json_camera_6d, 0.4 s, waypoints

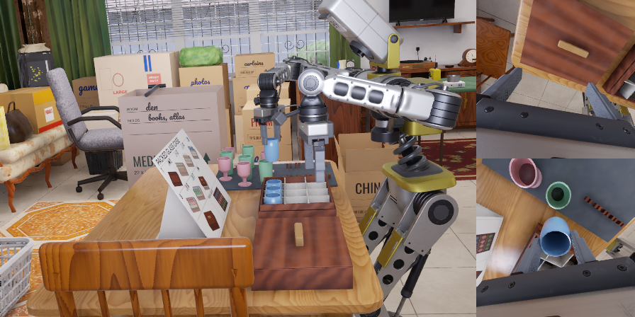R 117 -66 1877, 7 97 25, 77 -21 61, 50. L 179 27 1238, 6 97 24, -6 -24 97, 110. Base. Camera 1354, -6 -97 -25
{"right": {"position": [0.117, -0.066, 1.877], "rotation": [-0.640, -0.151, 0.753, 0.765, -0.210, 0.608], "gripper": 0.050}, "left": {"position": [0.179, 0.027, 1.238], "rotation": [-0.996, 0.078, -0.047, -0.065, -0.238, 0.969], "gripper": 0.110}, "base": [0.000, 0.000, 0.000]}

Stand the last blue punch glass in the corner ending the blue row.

{"right": {"position": [0.118, -0.033, 1.781], "rotation": [-0.641, -0.148, 0.754, 0.765, -0.205, 0.610], "gripper": 0.044}, "left": {"position": [0.179, 0.027, 1.238], "rotation": [-0.996, 0.078, -0.047, -0.065, -0.239, 0.969], "gripper": 0.110}, "base": [0.000, 0.000, 0.000]}
